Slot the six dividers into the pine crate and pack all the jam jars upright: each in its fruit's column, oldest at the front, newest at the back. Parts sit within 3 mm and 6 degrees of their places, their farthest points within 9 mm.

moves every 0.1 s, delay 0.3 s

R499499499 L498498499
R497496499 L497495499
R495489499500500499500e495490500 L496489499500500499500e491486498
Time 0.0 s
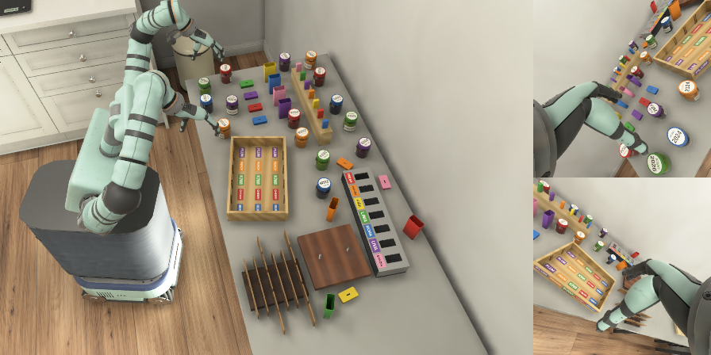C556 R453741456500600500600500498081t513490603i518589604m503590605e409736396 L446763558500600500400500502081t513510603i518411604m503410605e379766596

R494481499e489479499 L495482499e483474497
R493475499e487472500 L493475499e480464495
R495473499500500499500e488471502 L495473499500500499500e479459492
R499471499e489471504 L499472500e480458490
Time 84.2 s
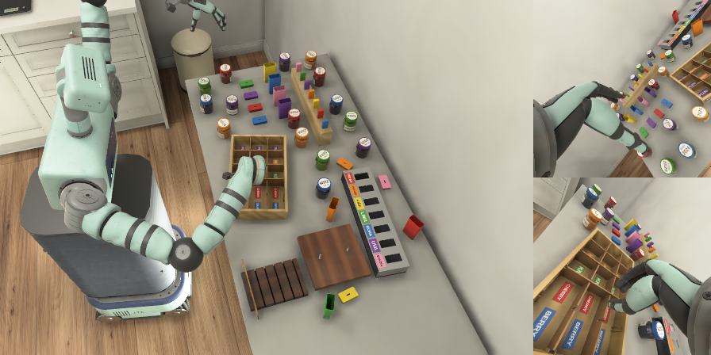C556 R493794449503600504527495596023t512522605i518557605m503556605e447766366 L451727552500600500401500489081t513510603i518411604m503410605e359706567

R496499449499516501500
R496498449500516502500
R496498449500516501500
R496499449499516501500
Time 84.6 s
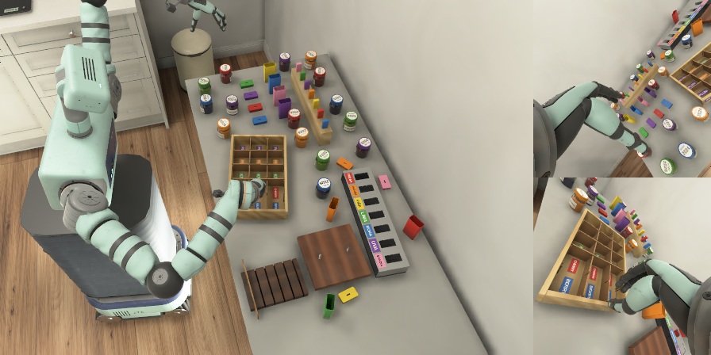C556 R492793426503600502550496587023t512522605i518557605m503556605e436763348 L451727552500600500401500489081t513510603i518411604m503410605e359706567

R496499449499517501500
R496499449499517501500
R496498449499516501500
R496500450499516501500
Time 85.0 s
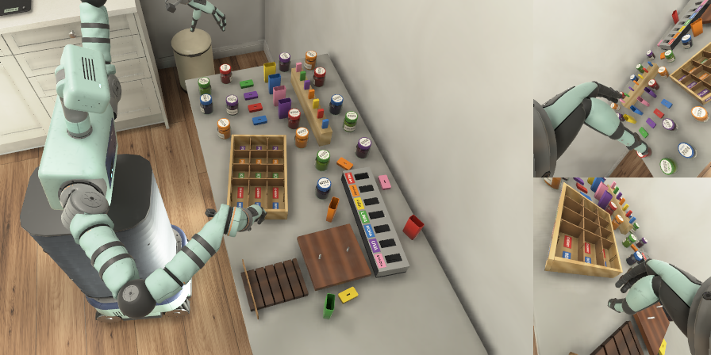C556 R491793404502600502570497571023t512522605i518557605m503556605e422757336 L451727552500600500401500489081t513510603i518411604m503410605e359706567

R496502450499516501500
R497510454499516501500
R497523462499516500500
R498530473499514500500
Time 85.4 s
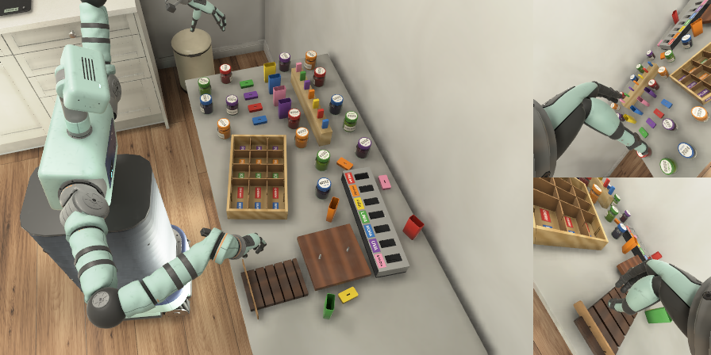C556 R490794381501600501586499551023t512522605i518557605m503556605e408750329 L451727552500600500401500489081t513510603i518411604m503410605e359706567

R498529486499511500500
R499520496500507500500
R499508500
hold
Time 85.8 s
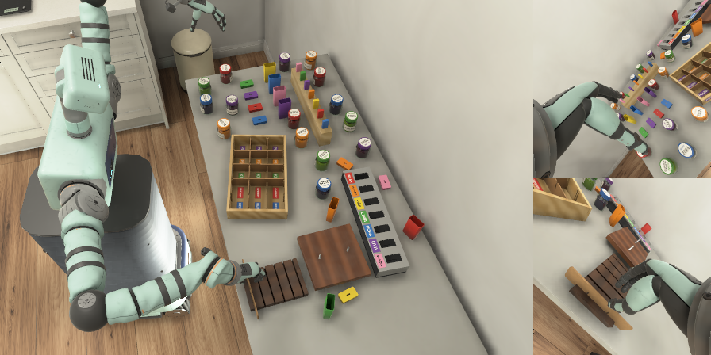C556 R490806368500600500595500532023t512522605i518557605m503556605e404749327 L451727552500600500401500489081t513510603i518411604m503410605e359706567

hold
hold
hold
hold
R499499501
